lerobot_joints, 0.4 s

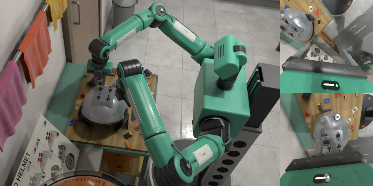R joints 121 8 -108 72 -56 89 -33, 621 26 296, -1 0 -100, -100 -4 1, 25. L joints 138 48 -101 104 -52 106 -83, 462 240 415, -1 0 -100, -62 79 0, 110. Torso joints 504. Base. Camera 388 966 1350, 3 -66 -75, -98 -15 10
{"right_j1.pos": 121.3, "right_j2.pos": 7.7, "right_j3.pos": -107.8, "right_j4.pos": 72.3, "right_j5.pos": -56.3, "right_j6.pos": 88.5, "right_j7.pos": -33.4, "right_grip.pos": 23, "left_j1.pos": 138.2, "left_j2.pos": 47.6, "left_j3.pos": -101.3, "left_j4.pos": 104.4, "left_j5.pos": -52.2, "left_j6.pos": 105.9, "left_j7.pos": -82.9, "left_grip.pos": 100, "t1.pos": 504.0, "forward.pos": 0.0, "left.pos": 0.0, "turn_left.pos": 0.0}

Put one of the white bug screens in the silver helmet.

{"right_j1.pos": 120.6, "right_j2.pos": 7.6, "right_j3.pos": -108.0, "right_j4.pos": 72.9, "right_j5.pos": -56.9, "right_j6.pos": 87.5, "right_j7.pos": -33.1, "right_grip.pos": 20, "left_j1.pos": 138.2, "left_j2.pos": 47.6, "left_j3.pos": -101.3, "left_j4.pos": 104.4, "left_j5.pos": -52.2, "left_j6.pos": 105.9, "left_j7.pos": -82.9, "left_grip.pos": 100, "t1.pos": 504.0, "forward.pos": 0.0, "left.pos": -0.1, "turn_left.pos": 0.0}
